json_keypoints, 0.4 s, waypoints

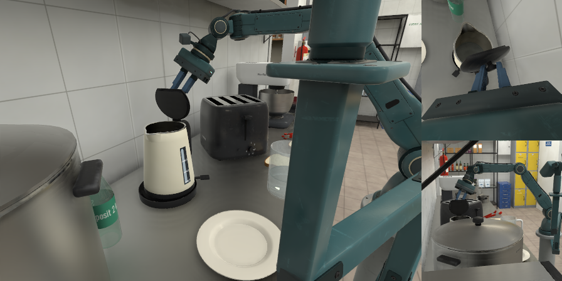R 549 285 298, 26 55 -80, 85 26 45, 22. Camera -41 648 412, 71 -60 -37, -65 -76 -2
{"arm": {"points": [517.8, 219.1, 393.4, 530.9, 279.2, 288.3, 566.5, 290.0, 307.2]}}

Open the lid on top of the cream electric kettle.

{"arm": {"points": [518.2, 204.1, 385.6, 531.8, 275.6, 288.8, 559.6, 282.5, 303.1]}}
